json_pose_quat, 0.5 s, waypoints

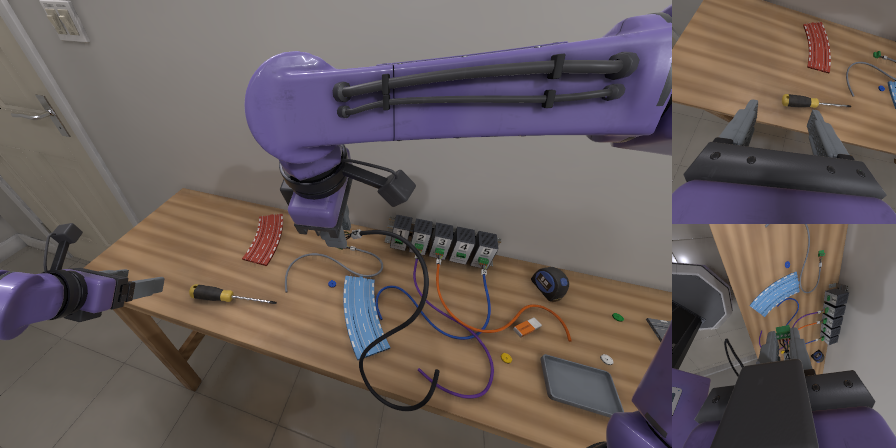R 422 -106 1130, 23 -25 -94, 83 -45 32, 19. L 560 251 963, 62 -34 -71, -48 -88 0, 70. Base. Camera 131 -22 1416, 72 -20 -67, -27 -96 0
{"right": {"position": [0.422, -0.106, 1.130], "rotation": [0.166, 0.852, 0.495, 0.038], "gripper": 0.019}, "left": {"position": [0.560, 0.251, 0.963], "rotation": [0.095, 0.895, -0.228, 0.372], "gripper": 0.070}, "base": [0.000, 0.000, 0.000]}

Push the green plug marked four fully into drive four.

{"right": {"position": [0.411, -0.112, 1.116], "rotation": [0.151, 0.939, 0.308, 0.010], "gripper": 0.000}}
